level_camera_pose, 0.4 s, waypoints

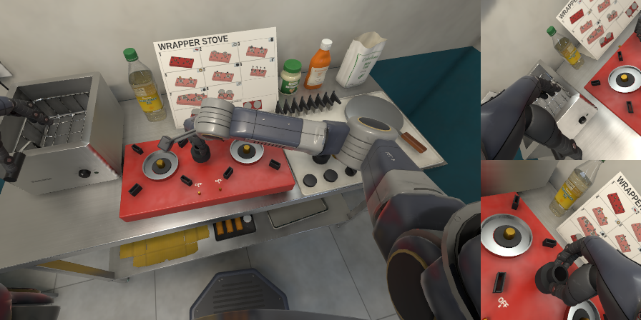R -118 521 378, 0 100 -1, -52 1 86, 25, tips 15 26 124, 24 67 125, 7 66 125, -10 43 56, -22 42 51. L -424 355 269, 0 100 0, -8 0 -100, 96, tips 15 12 123, 21 -106 124, 4 -106 125, -13 -107 122, -28 -104 102. Base. Head -7 57. Camera 666, 0 84 54, 100 0 0
R470630345500600499448501586025t500500500i500500500m500500500r500500500l500500500 L394589317500600500492500400096t500500500i500500500m500500500r500500500l500500500 B500500500 E500500

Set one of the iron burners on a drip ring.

R443630342499600499441500581010t504534487i497482494m499484493
